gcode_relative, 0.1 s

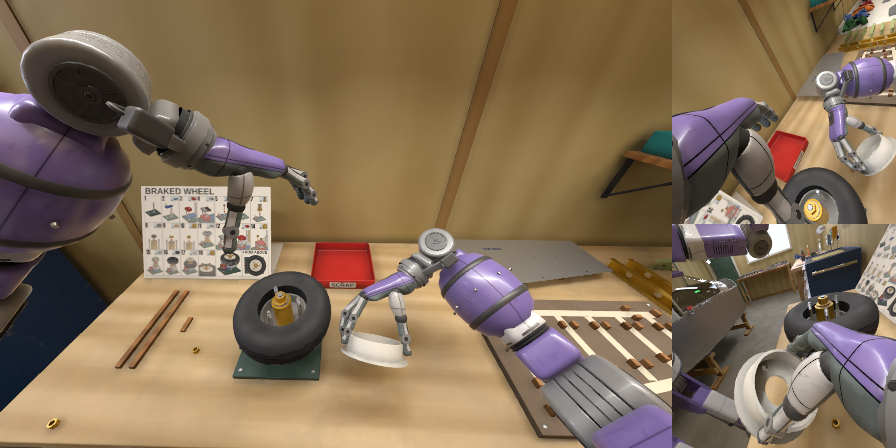R 390 -66 968, -76 16 -63, 17 99 4, 96, tips 14 -9 124, 21 102 125, 4 101 125, -12 97 122. L 445 98 1190, -1 -15 -99, -75 65 -9, 96, tips 15 27 115, 21 -121 115, 4 -122 116, -13 -122 112. Base. Head 1 33. Camera 159 2 1375, 84 2 -54, 2 -100 0

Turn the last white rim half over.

T1 G91 G1 X3.7 Y0.2 Z6.2 A0.5 B3.8 C-0.9 S81.1
T2 G91 G1 X5.0 Y-21.1 Z8.3 A-1.0 B-0.5 C-0.9 S96.0
